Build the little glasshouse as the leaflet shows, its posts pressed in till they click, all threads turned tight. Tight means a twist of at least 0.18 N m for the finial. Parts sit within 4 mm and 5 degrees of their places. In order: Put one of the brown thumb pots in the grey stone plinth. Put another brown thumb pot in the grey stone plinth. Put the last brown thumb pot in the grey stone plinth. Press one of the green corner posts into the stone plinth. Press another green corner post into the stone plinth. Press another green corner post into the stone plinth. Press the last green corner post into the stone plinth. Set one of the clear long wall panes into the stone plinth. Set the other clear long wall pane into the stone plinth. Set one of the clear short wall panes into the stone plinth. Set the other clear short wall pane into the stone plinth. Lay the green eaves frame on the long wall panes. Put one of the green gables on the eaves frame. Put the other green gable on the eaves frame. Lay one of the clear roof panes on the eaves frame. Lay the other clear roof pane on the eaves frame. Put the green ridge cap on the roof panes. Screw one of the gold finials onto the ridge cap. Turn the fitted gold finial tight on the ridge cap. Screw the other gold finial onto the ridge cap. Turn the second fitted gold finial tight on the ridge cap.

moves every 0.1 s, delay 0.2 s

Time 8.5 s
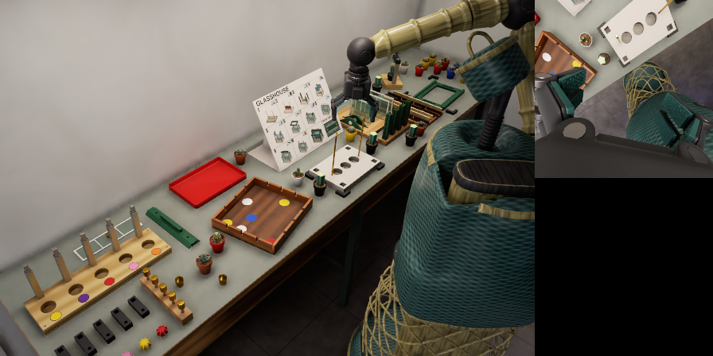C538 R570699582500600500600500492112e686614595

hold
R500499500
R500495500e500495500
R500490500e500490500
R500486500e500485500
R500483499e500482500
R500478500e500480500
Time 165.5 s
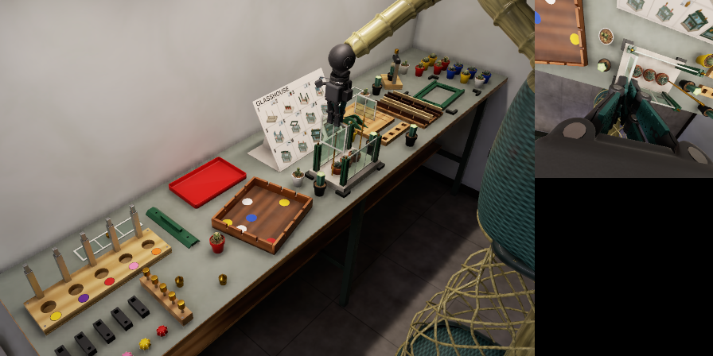C538 R558712599500600500570501572002e659598634

R500506499
hold
hold
hold
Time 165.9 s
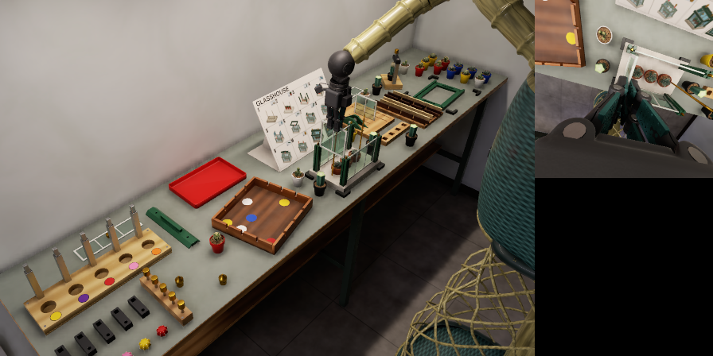C538 R559717599500600500570500572002e658599634

R500510500
R500521500
R500532500e489517502
R500539500e488521503
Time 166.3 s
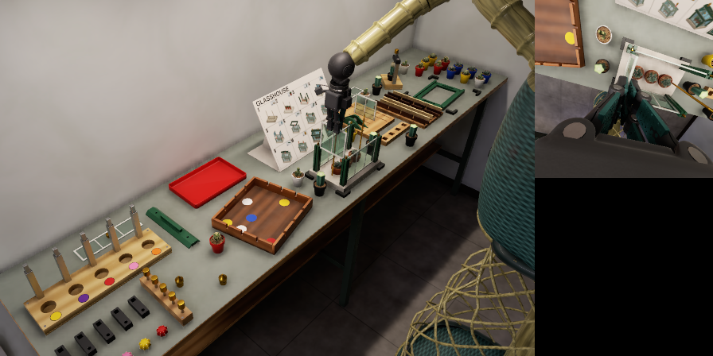C538 R559721599500600500570500572002e656601634

R500542500e486523502
R500539501e487521501
R500531500e490517501
R500521500e493512500
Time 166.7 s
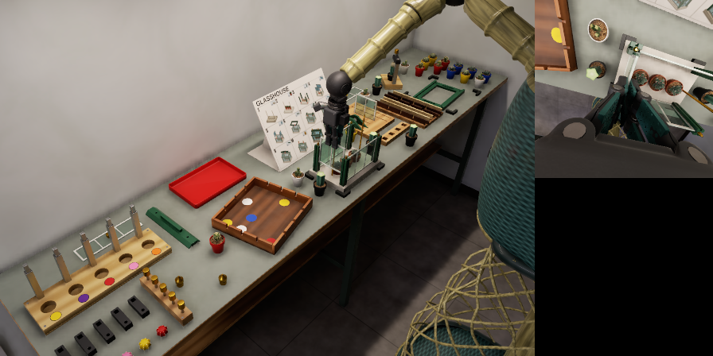C538 R559739599500600500570500572002e650611635

R500512500e496506500
R500506500500500500511
R500502500
hold
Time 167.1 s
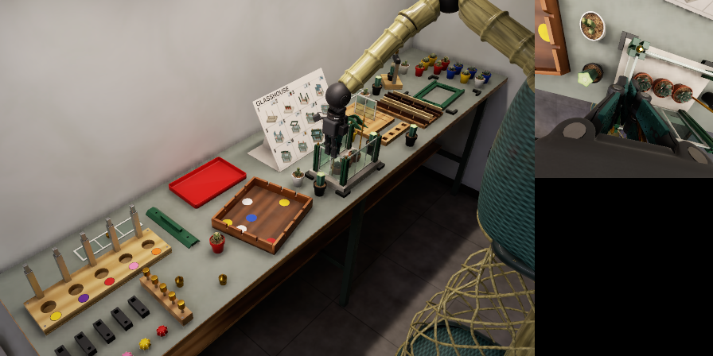C538 R559745599499600500570500572008e648615635

hold
hold
hold
R500490500
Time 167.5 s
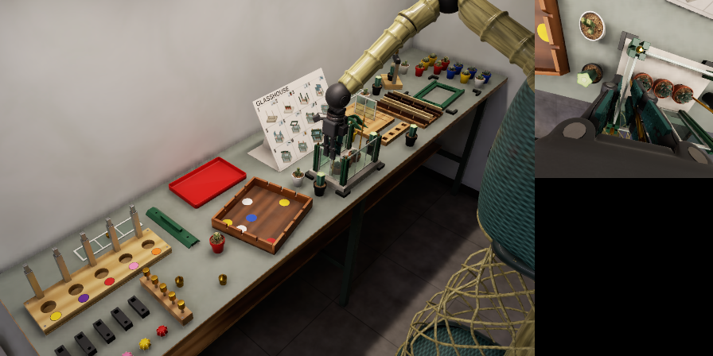C538 R559745599500600500570500572017e648615635

R500479500
R500465499e512481500
R501455500500500500533e516478500
R502451504e520476501
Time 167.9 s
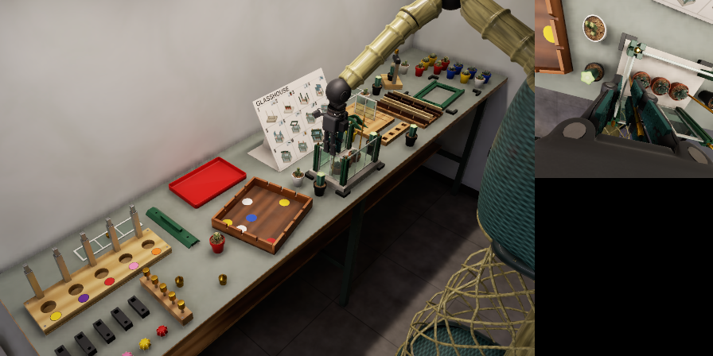C538 R559737600499600500570500572017e651610635

R505453511e523478503
R511463525e529484509
R517475538e534492515
R521485546e535499518
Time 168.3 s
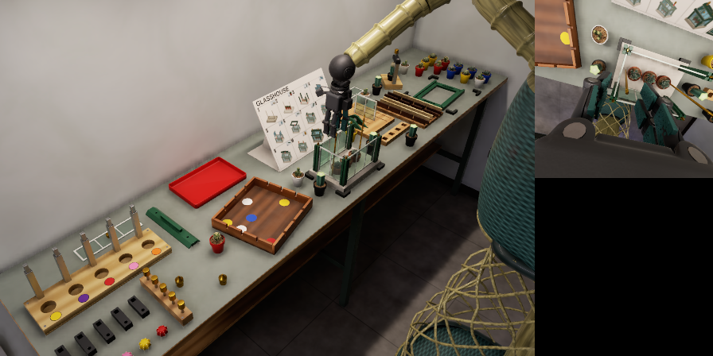C538 R560719603499600500570501572050e658602636

R522491549e534502517
R521494548e532504516
R521496548e531505515
R521498548e530506514
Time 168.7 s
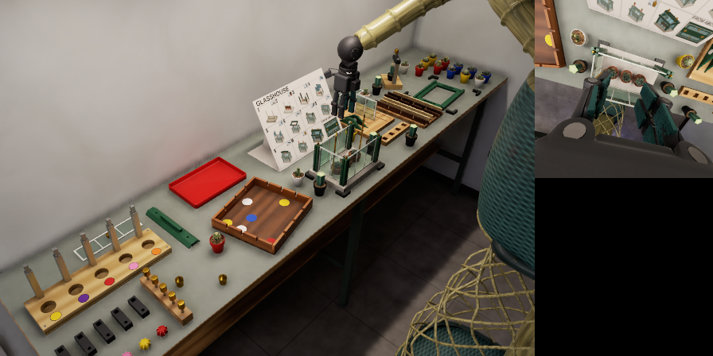C538 R571712626499600499570501572050e677601645

R522500548e528509513
R522500548e527508511
R522500549e525508510
R521501548e524509510
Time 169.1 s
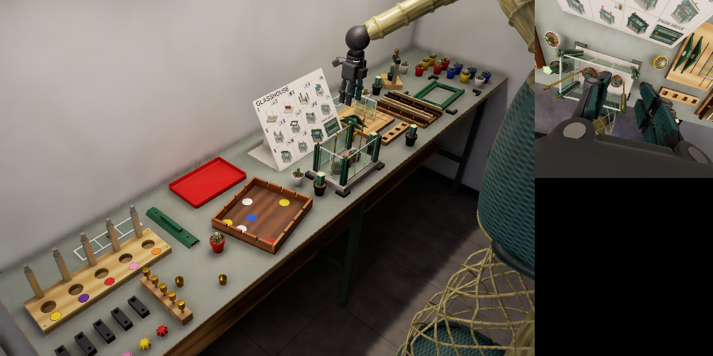C538 R580712647499600499570501572050e690604650

R521502548e522511509
R521503548e520511508
R521504548e519510507
R522505547e517511507
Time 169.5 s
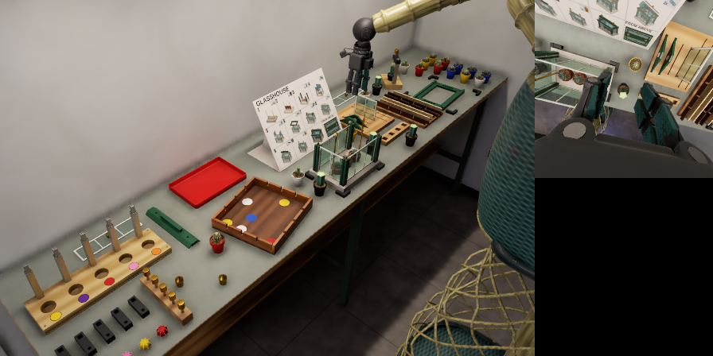C538 R590713669500600499570501572050e700609655

R522506547e515513507
R521508547e512513506
R521511547e510515506
R520514546e508517506
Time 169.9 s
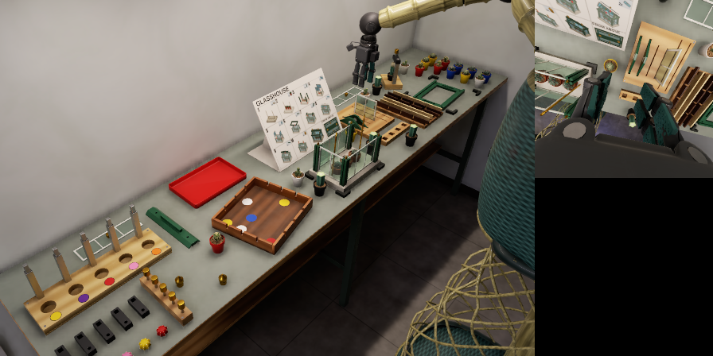C538 R600715690500600499570501572050e707615658

R520518544e505518506
R518524541e501521506
R516531536e498523506
R511533525e495521505
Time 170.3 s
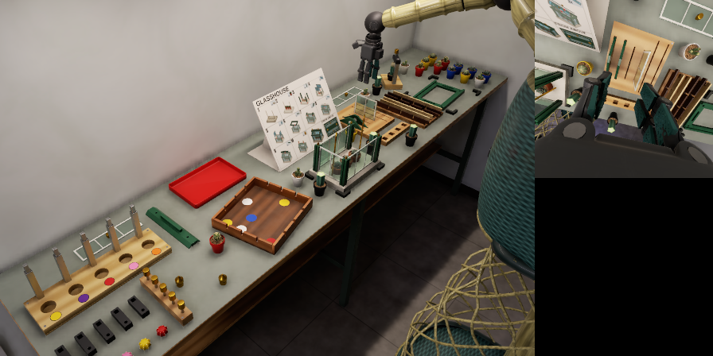C538 R608722708500600499570501572050e710621660

R505532513e493518504
R501527504e494513502
R500520500e496511502
R500509499
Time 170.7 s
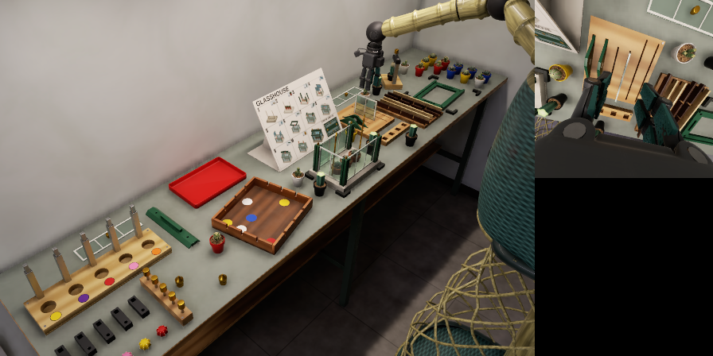C538 R612738718500600499570501572050e707631662

R500502499501500500500
hold
hold
hold
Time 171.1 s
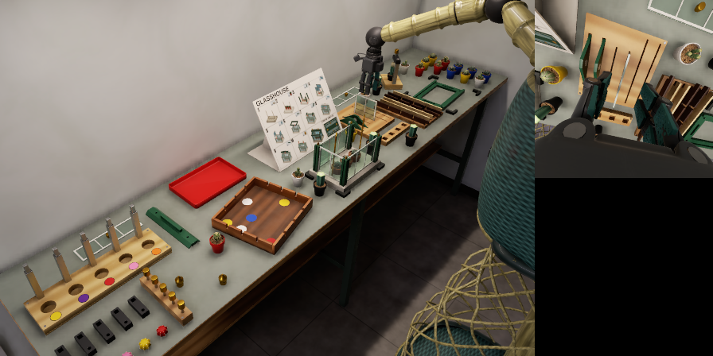C538 R612740718500600500570500572050e707633662

hold
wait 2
R499499499
hold
hold
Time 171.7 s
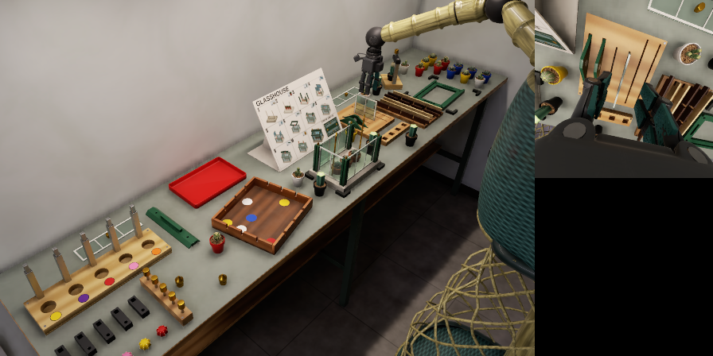C538 R612740718500600500570500572050e707633662

hold
R499506497501500498470
R498513496503500497500
R498518496
R499520497502500499500
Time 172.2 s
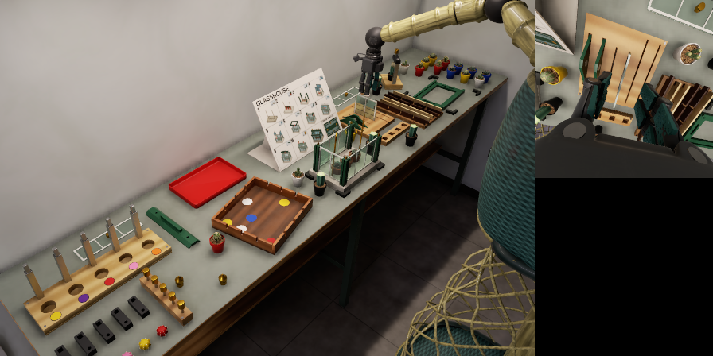C538 R611742717501600501570498572045e704633662

R500518499501499499500
R500513499
R500507499500500500500
hold
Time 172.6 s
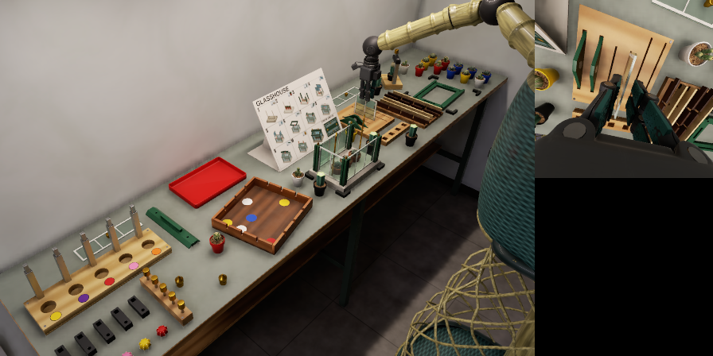C538 R611750716503600503569495572020e701636662

hold
R500499499500500500480
Re504504501
hold
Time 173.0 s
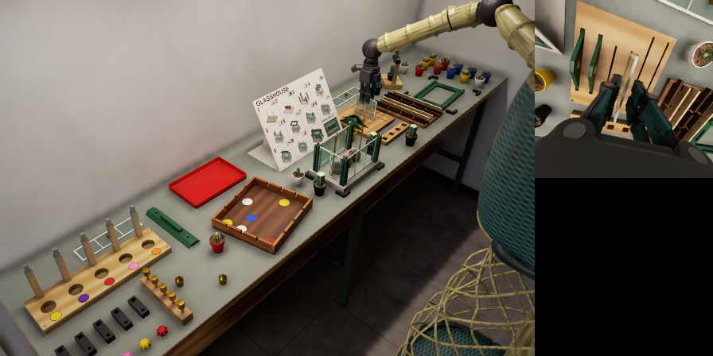C538 R611751716503600503569495572020e701636662

hold
R500498499
R500493499
R500487500
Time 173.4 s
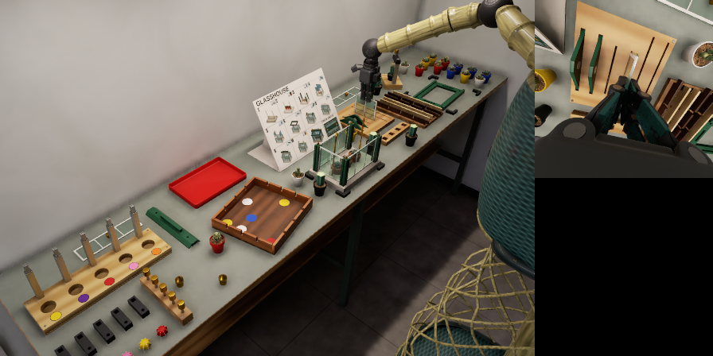C538 R611751716503600503569496572002e702637663

R500480500
R500477499
R500480499
R499486499
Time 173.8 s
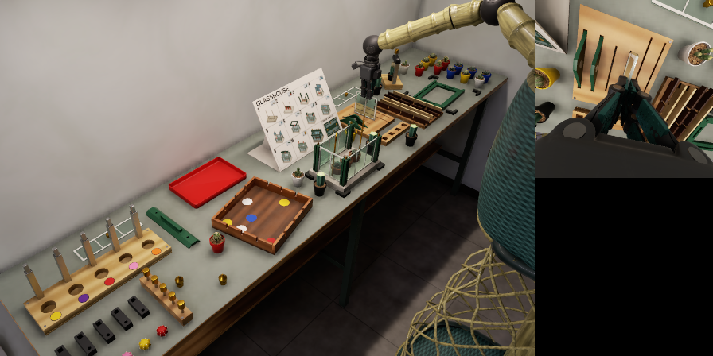C538 R611747716503600503569496572002e704634662

R499492499
hold
hold
R499490499
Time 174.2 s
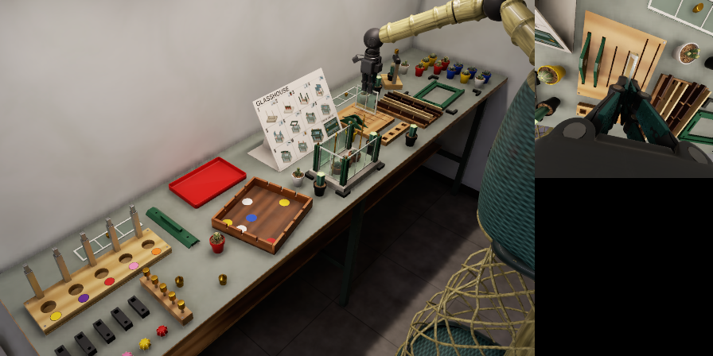C538 R611740716503600503569495572002e704631662

R499480497
R498468492e509484497
R498461487e512482497
R496458479e512477495
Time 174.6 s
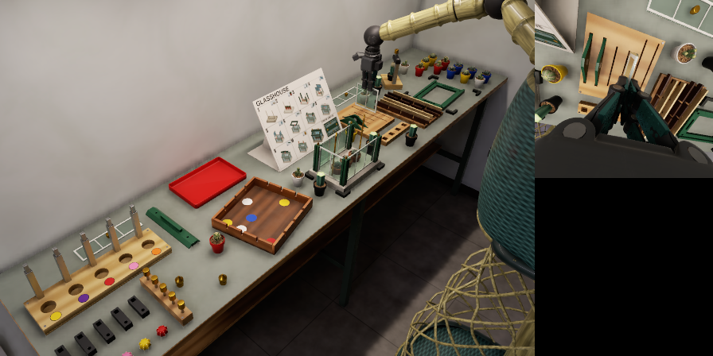C538 R611735716503600503569496572002e707626661

R494461471499500500500e511476494
R492466464e509478494
R491472459499500500500
R490478455
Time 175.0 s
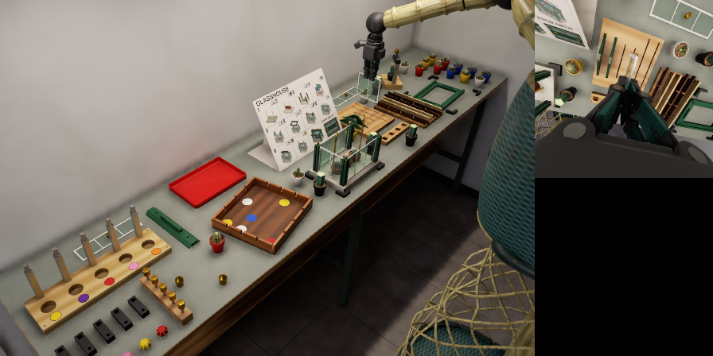C538 R609719707502600504569496572002e711619659

R490482453e503483494
R490486452498500501500e502487495
R490489452e500488495
R489492451e496487494
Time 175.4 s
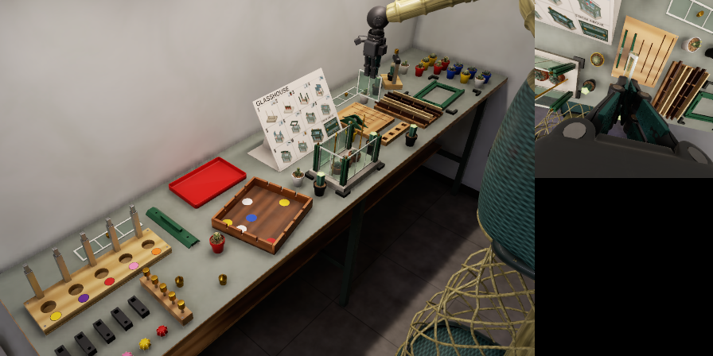C538 R605708686502600503569496572002e713608656

R489494450499501500500e494487494
R489495450e492489495
R489497450499500501500
R490499450
